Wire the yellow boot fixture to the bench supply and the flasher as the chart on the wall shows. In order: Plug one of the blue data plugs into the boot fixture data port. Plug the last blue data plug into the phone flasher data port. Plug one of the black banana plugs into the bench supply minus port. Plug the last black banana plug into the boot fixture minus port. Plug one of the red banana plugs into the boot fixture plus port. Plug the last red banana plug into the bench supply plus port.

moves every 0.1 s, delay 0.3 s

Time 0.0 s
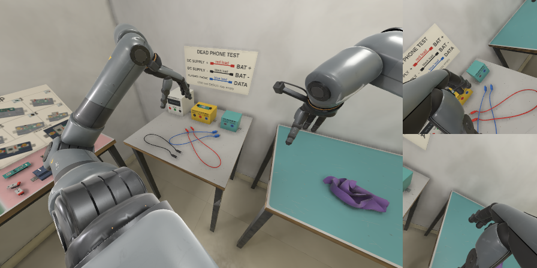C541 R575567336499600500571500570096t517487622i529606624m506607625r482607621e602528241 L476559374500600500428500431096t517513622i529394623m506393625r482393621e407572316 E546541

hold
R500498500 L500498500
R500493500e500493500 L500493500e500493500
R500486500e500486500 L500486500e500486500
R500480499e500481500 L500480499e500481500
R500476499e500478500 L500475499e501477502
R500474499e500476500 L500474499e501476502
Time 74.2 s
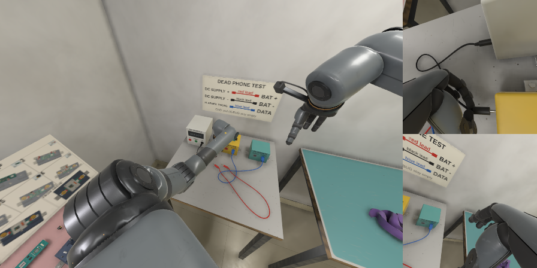C541 R575567336499600500571500570096t517487622i529606623m506607625r482607621e602528240 L527664399549587510583451524000t516465607i524449610m506455566r487457558e481609322 E546541

L502501503t502495498i500505496r500501501
L503501506t502493497i499508495
L503500507t503490496i499510493m500500499r500500499
L503499507t503489495i499512492m500500498
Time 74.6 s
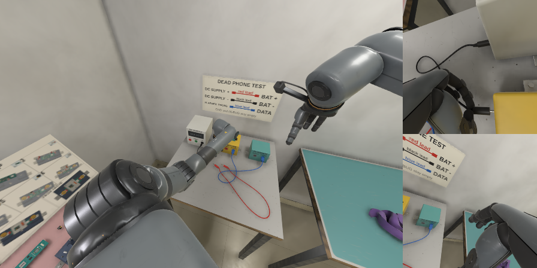C541 R575567336499600500571500570096t517487622i529606623m506607625r482607621e602528241 L527664399548587509584451524000t516464607i524449610m506455566r487458559e482609322 E546541

L503499507t504487494i499513491r500499498
L504498507t504486493i499515489m500500498
L505497508t505485492i499517487
R501501501 L505498509t506484491i499519485r500500499
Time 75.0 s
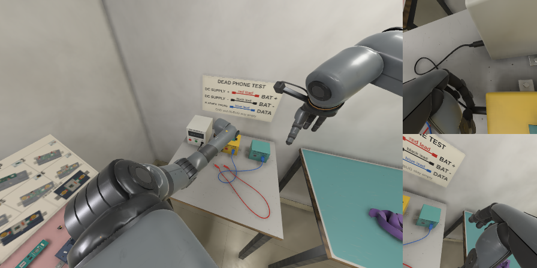C541 R575567336499600500571500570096t517487622i529606623m506607625r482607621e602528241 L528664401548587509584451524000t515463607i524448610m506455565r487458558e483607324 E546541

L505498508
hold
L504498505501501499500
hold
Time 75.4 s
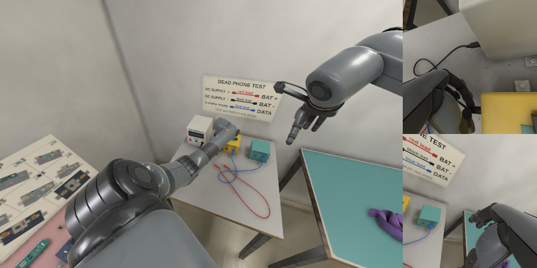C541 R575567336499600500571500570096t517487622i529606623m506607625r482607621e602528241 L529664403548587509584451525000t514461606i524448610m506455564r486457557e485605326 E546541

hold
L503499504
L502499503
L502500501
L501500500
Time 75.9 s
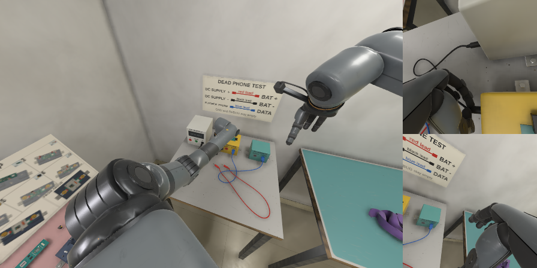C541 R576567336499600500571500570096t517487622i529606623m506607625r482607621e602528241 L529664403548587509584451524000t514461606i524448610m506455564r486457556e485605326 E546541

L501500500
L500500499
R500500500
hold
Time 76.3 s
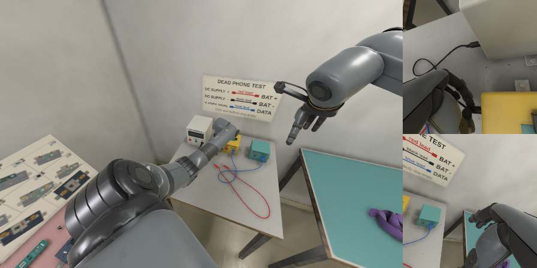C541 R576567336499600500571500570096t517487622i529606623m506607625r482607621e602528240 L528664402549587509584451524000t514461606i524448610m506455564r486457556e484606325 E546541

hold
L500500499500500500500
Li499518486
L501500500t504490494i499512490m500500502r500501502
L501500501t503501499i500499496m500501507r500501505
Lt503509502i501489499r500502509
Lt503510503i501488500m500500506r500501508
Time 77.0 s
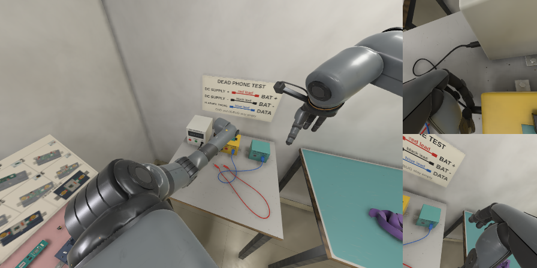C541 R575567336499600500571500570096t517487622i529606623m506607625r482607621e602528240 L528664402549587509584451524000t515461606i524448610m506455564r486457556e484606324 E546541

Lt502510502i501489501m500500506
Li500496500r500500502
Lt500501499
L499498498i500501500
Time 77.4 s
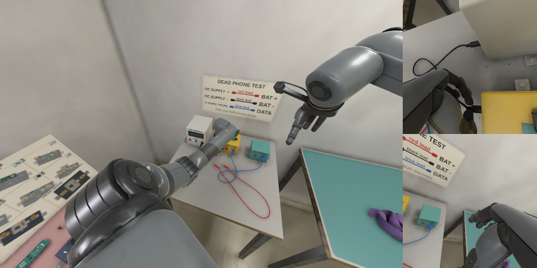C541 R575567336499600500571500570096t517487622i529606623m506607625r482607621e602528241 L529664402549587509584451524006t517469608i525438609m506456571r487460565e484606325 E546541

L494491496t500498500e490504499
L489483492
L484477484
L481475477500501500500
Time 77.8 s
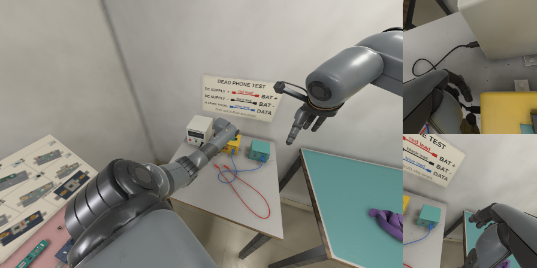C541 R575567336499600500571500570096t517487622i529606623m506607625r482607621e602528240 L528663402549587509584451524009t518472607i526436609m506457575r487460566e482607324 E546541

L483479477500504502500
L486483481501507505500e479506494
L487485484501509506500e455492512
L486487483501510506500e444482520
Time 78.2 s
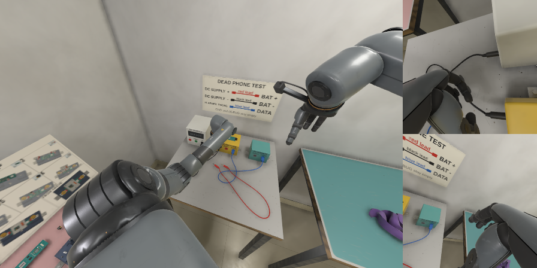C541 R575567336499600500571500570096t517487622i529606623m506607625r482607621e602528240 L522655395549587510584450523008t518471608i525436609m506457575r487460566e476612320 E546541

L480488479502516510500e445476519
L476486478504522513500e448471517
L476486478506525514500e454470512
L477487479508526514500e461475505
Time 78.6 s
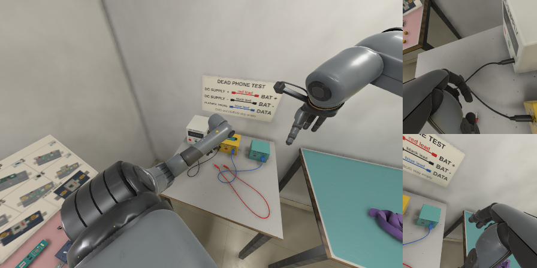C541 R575567336499600500571500570096t517487622i529606623m506607625r482607621e602528240 L514647386541591505591459508008t518471608i525436609m506457575r487460566e453607324 E546541

L478488480510526513500e464478499
L479489482511525512500e465477496
L478489483512524510500e464473494
L477490482513525509500
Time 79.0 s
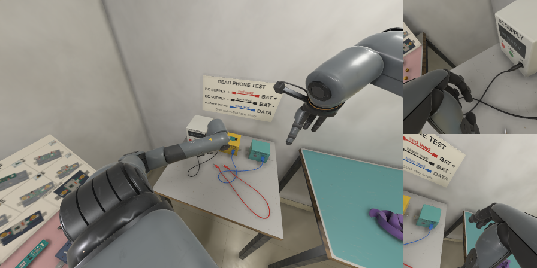C541 R575567336499600500571500570096t517487622i529606623m506607625r482607621e602528240 L503641376522598504593481469008t518471608i525436609m506457575r487460566e434596327 E546541

L478491481513524508500e462468487
L479491483513523506500
L482492485512520504500
L484493487511517502500
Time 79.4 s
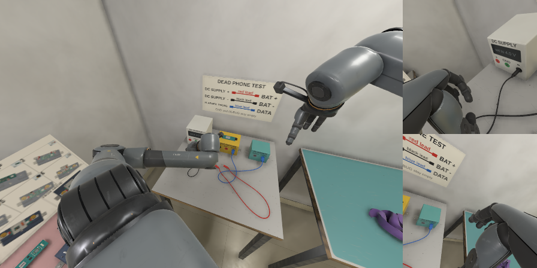C541 R575567336499600500571500570096t517487622i529606623m506607625r482607621e602528240 L494638370511598515579501438008t518471608i525436609m506457575r487460566e422586324 E546541

L488495490509514501500e481472486
L491496492507511501500e486485485
L494498495504506500500e490493488
hold
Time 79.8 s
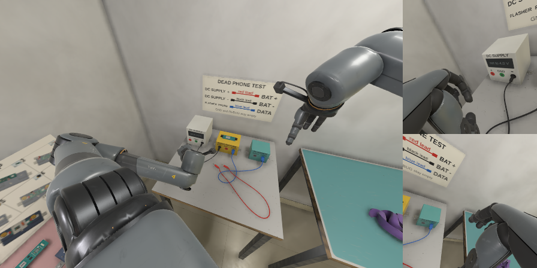C541 R575567336499600500571500570096t517487622i529606623m506607625r482607621e602528240 L485633363513594531553520417008t518471608i525436609m506457575r487460566e406567317 E546541

hold
L500500501
hold
B500500503
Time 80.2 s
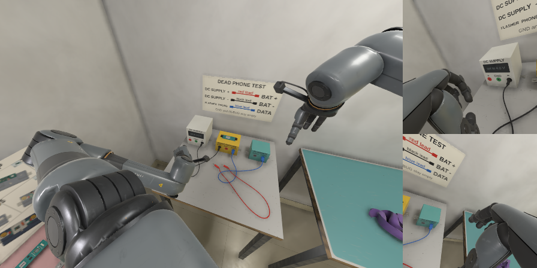C541 R575567336499600500571500570096t517487622i529606623m506607625r482607621e602528241 L484633361515593535546524415008t518471608i525436609m506457575r487460566e404565314 E546541

B500500509
B500500517
L499500500 B500500524
R498500501 L498500500 B500500531
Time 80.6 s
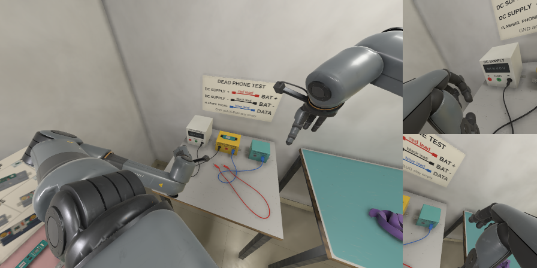C541 R575567336499600500571500570096t517487622i529606623m506607625r482607621e602528240 L483633361515593535546524415008t518471608i525436609m506457575r487460566e404565313 E546541

B500500536
B500500541
B500500547
B500500553
